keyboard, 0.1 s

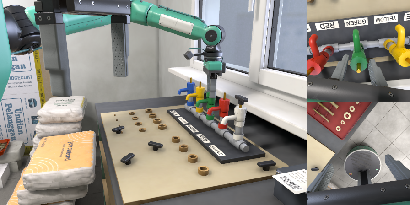R -74 59 327, 0 100 0, -41 0 -91, 110. L 209 245 946, 0 100 0, 2 0 100, 43. Base. Camera 403, 0 28 96, 100 2 0

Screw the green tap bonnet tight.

L> q13
